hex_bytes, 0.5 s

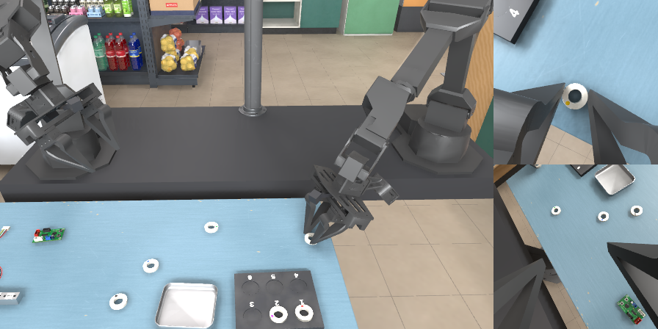R -245 326 524, 54 83 -14, -32 6 -94, 66. L 121 474 490, -38 92 -11, -28 0 96, 25. Camera 488, 0 55 84, 100 0 0

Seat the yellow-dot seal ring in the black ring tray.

80080080080080080000090676E6F881A7C379FB02
